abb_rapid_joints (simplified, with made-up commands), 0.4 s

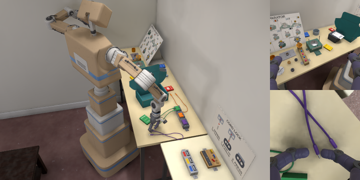R joints 58 104 -114 107 -40 -8 -102, 55 -579 12, -11 -2 -99, -98 -17 11, 19, tips 0 -18 130, 0 17 130. L joints 77 116 -64 113 -46 58 159, 284 419 396, 47 -75 -46, -82 -57 8, 126, tips 0 75 146, 0 -74 147. Torso joints 574. Base. Camera -646 -1243 1159, 49 60 -63, 76 -65 -3
T_ROB_R: MoveAbsJ [58.1,104.2,-114.4,106.9,-40.3,-7.7,-101.8], v10, fine, tool0;
T_ROB_R: g_MoveTo 19.0;
T_ROB_R: Set_thumb [0.0,-18.3,130.4];
T_ROB_R: Set_index [0.0,17.3,130.3];
T_ROB_L: MoveAbsJ [76.9,116.1,-63.9,112.6,-46.4,57.9,159.3], v10, fine, tool0;
T_ROB_L: g_MoveTo 126.1;
T_ROB_L: Set_thumb [0.0,74.6,146.0];
T_ROB_L: Set_index [0.0,-74.1,146.5];
Set_torso [574.2];
Set_base [0.0,0.0,0.0];

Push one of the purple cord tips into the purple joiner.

T_ROB_R: MoveAbsJ [57.1,101.5,-117.5,104.6,-35.7,-7.7,-101.6], v40, fine, tool0;
T_ROB_R: g_MoveTo 18.8;
T_ROB_R: Set_thumb [0.0,-18.0,130.0];
T_ROB_R: Set_index [0.0,17.4,130.2];
T_ROB_L: MoveAbsJ [77.0,116.1,-63.9,112.6,-46.4,57.9,159.3], v10, fine, tool0;
Set_base [0.1,0.1,0.0];
